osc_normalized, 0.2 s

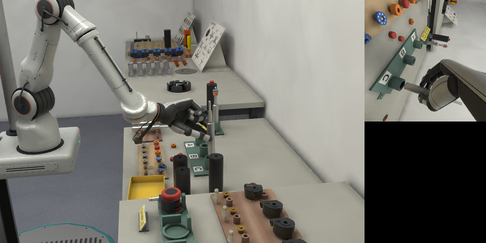R 675 -142 137, 83 -32 -45, 36 93 0, 19, tips 21 46 176, 34 85 178, 8 87 177, -14 60 79, -31 60 72. Base. Camera 428 -1482 701, 11 93 -35, 99 -12 -3

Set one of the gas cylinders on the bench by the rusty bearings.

[-0.001, -0.011, -0.019, 0.016, -0.005, 0.000, 0.94, 0.000, 0.000, 0.000, 0.000, 0.000, 0.000, 0.000, 0.000, 0.000, 0.000, 0.000, 0.000, 0.000, 0.000, 0.000, 0.000, 0.000, 0.000]
